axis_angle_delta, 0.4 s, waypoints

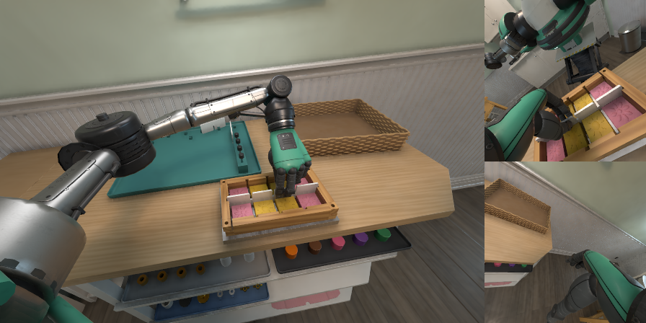R 444 -358 293, 0 0 -100, 100 0 0, 96, tips 15 -12 123, 21 106 124, 4 106 125, -13 107 122, -28 104 102. L 461 88 63, -7 -3 -100, 85 52 -8, 0, tips 15 -40 124, 23 -55 125, 6 -55 125, -10 -43 56, -22 -42 51. Base. Head 23 29. Camera 168 36 387, 70 35 -63, 39 -92 -8

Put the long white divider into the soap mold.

right position: 0.0 0.0 0.0
left position: 0.0 0.0 -0.1; gripper: 0.7; thumb: 0.0 0.3 0.0; index: 0.0 -0.4 0.0; middle: 0.0 -0.3 0.0; ring: 0.0 0.0 0.0; little: 0.1 0.1 0.1
base: 0.0 0.0 0.0
head: 0.2 0.0
